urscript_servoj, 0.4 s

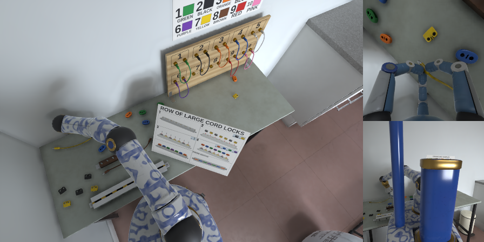R joints -15 78 46 55 -71 78 -47, 604 251 53, 14 -37 -92, -31 87 -39, 6, tips 0 -9 130, 12 5 132, -11 4 133. Torso joints 585. Base. Camera 138 9 1016, 38 -16 -91, -31 -95 4
servoj([-0.2579, 1.3686, 0.8002, 0.9642, -1.2412, 1.3604, -0.8256])
rq_move(244)
set_thumb([0.000, -0.009, 0.130])
set_index([0.012, 0.005, 0.132])
set_middle([-0.011, 0.004, 0.133])
set_torso([0.585])
set_base([0.000, 0.000, 0.0000])

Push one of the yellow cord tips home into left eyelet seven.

servoj([-0.2099, 1.1665, 0.8911, 1.1720, -1.2389, 1.3701, -0.8591])
rq_move(255)
set_thumb([0.000, -0.008, 0.130])
set_index([0.003, 0.002, 0.126])
set_middle([-0.002, 0.001, 0.126])
set_torso([0.589])
